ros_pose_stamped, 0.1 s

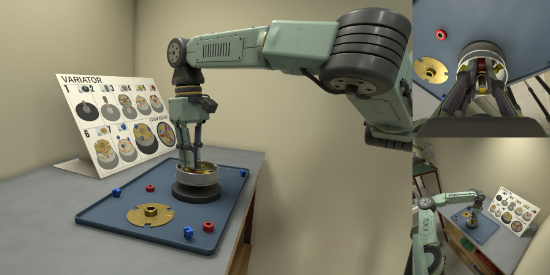R 618 276 83, -14 3 -99, -24 -97 0, 17. Base. Camera 263 764 273, 53 -82 -22, -83 -55 5
pose: {position: {x: 0.6180, y: 0.2757, z: 0.0827}, orientation: {x: -0.990, y: 0.121, z: 0.071, w: 0.009}}
gripper: {position: 0.0168}
base: {forward: 0.0000, left: 0.0000, turn_left: 0.000}

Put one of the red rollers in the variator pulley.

pose: {position: {x: 0.6180, y: 0.2757, z: 0.0897}, orientation: {x: -0.990, y: 0.121, z: 0.071, w: 0.009}}
gripper: {position: 0.0169}
